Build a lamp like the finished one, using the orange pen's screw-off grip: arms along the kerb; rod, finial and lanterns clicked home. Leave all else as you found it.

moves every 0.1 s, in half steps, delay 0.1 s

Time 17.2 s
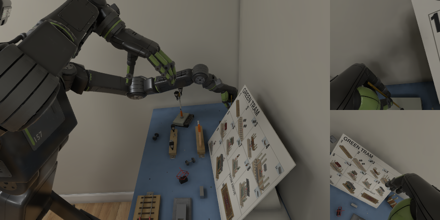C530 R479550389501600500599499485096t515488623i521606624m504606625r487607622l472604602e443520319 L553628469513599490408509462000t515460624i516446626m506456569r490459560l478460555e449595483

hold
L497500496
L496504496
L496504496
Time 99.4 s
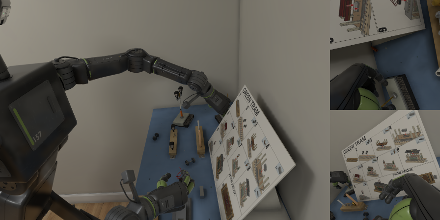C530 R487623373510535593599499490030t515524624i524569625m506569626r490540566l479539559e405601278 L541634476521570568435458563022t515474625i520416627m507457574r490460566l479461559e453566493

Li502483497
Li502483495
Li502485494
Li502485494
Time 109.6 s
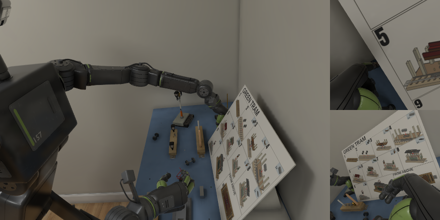C530 R487623373510535593599499490030t515524624i524569625m506569626r490540566l479539559e405601278 L543651456484597481401485505045t515473625i523369610m507457574r490460566l479461559e455581485

L486496506
L487498507
L490498502
L496496500
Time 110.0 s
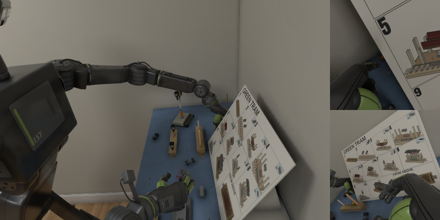C530 R487623373510536593599499490030t515524624i524569625m506569626r490540566l479539559e405601278 L540651458484597481401485505045t515473625i523369610m507457574r490460566l479461559e453581489

L498496499
hold
hold
L497490501499498497500
L496484503496496494500
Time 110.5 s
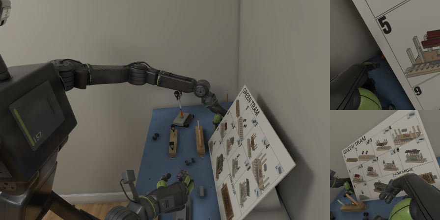C530 R488623373510536593599499490030t515524624i524569625m506569626r490540566l479539559e405601278 L540651458484597481401485505045t515473625i523369610m507457574r490460566l479461559e453581489

L497478505494492490500
L496476504494490490500e487488522
L496480503496492491500e491486518
L497484501496494494500
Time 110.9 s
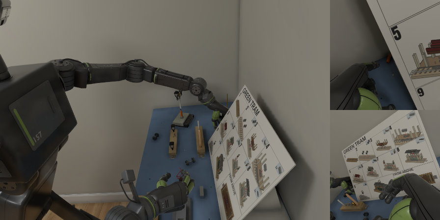C530 R487623373510536593599499490030t515524624i524569625m506569626r490540566l479539559e405601278 L540647459492597476400492499045t515473625i523369610m507457574r490460566l479461559e450579494

hold
L498494499498500499500
hold
hold
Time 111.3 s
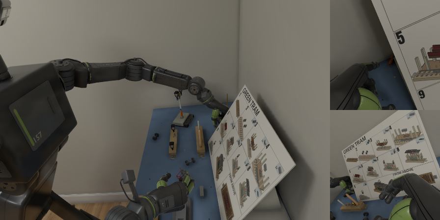C530 R487623373510535593599499490030t515524624i524569625m506569626r490540566l479539559e405601278 L540646459495596474400494498045t515473625i523369610m507457574r490460566l479461559e449578496

hold
Lt513494500i501498498m499499506r500500501
Lt538477492i502494495m498489531r500500517l500501504
Lt550458477i503491491m497447551r496473549l497492529
Lt537444462i503488488m498403529r492421546l487458544
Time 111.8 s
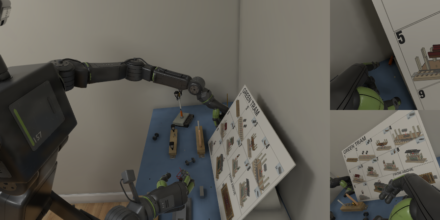C530 R487623373510536593599499490030t515524624i524569625m506569626r490540566l479539559e405601278 L540646459494596474400494498036t541461622i524367608m505454595r490461576l479462562e449578496

Lt505442455i502492491m500402495r493402516l478424525
Lr497425487l481429501
Lt490482485i501499498m501489492l492463489
Lt495498500i501504504m500509507r500490491l499491494
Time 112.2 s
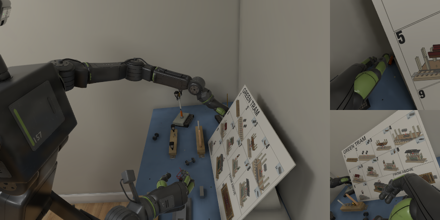C530 R487623373510536593599499490030t515524624i524569625m506569626r490540566l479539559e405601278 L540646459494596474400494498030t561399575i526358598m504350605r483364605l458388595e449578496

Lt496508511i502512512m500555521r501520512l501505503
Lt489515517i502525519m501596494r504576513l509541511
Lt480520516i502522516m501593454r507601476l518573489
Lt478516509m499553439r506575442l518567460
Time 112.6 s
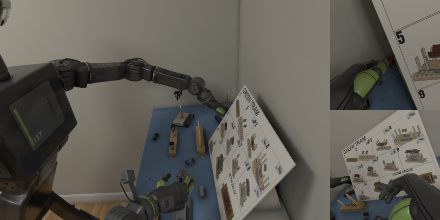C530 R487623373510536593599499490030t515524624i524569625m506569626r490540566l479539559e405601278 L540646459494596474400494498000t552408588i529375614m508431619r485410620l462411604e449578496

Li500509505m499512459l516533452
Li500507503m501500486
Lt499503501m500499496l499500490
L499498497i500503501r500500498l499500498
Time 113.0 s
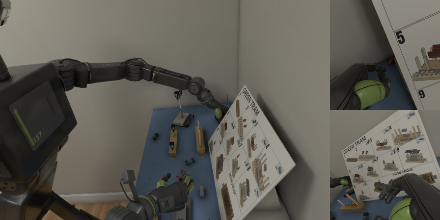C530 R487623373510536593599499490030t515524624i524569625m506569626r490540566l479539559e405601278 L540646459494596474400494498000t532420594i529388621m505460565r490463560l478463556e449578496

L507502495502504496500m500500499l500500499
L518504491504508496500
L529508487505512494500
L537510485507516490500
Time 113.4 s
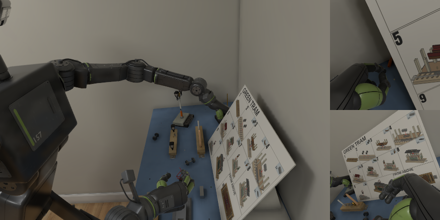C530 R487623373510536593599499490030t515524624i524569625m506569626r490540566l479539559e405601278 L543647458495597476400496502000t533422595i529390621m505460564r490463559l478463555e450579493

L531512487508514493500
L524506487505510494500
L520504487
L517504488
